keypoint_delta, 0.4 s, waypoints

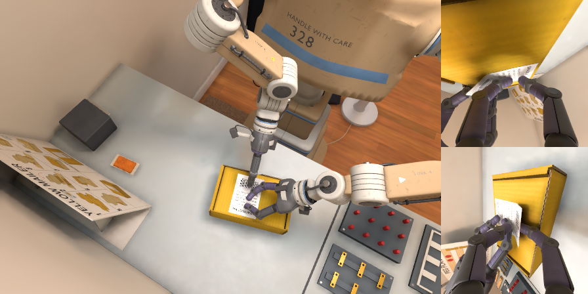R 92 774 244, -19 70 -69, 17 72 67, 10, tips 0 -13 146, 0 14 146. L 87 783 186, -73 68 4, -25 -21 -95, 9, tips 0 15 146, 0 -11 145. Base. Camera 873, 1 91 41, 100 -1 0

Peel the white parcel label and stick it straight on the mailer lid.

R501499504499494495502506506t500498500i500506501 L500506502494495474510508531t500500500i500471506 B500500500
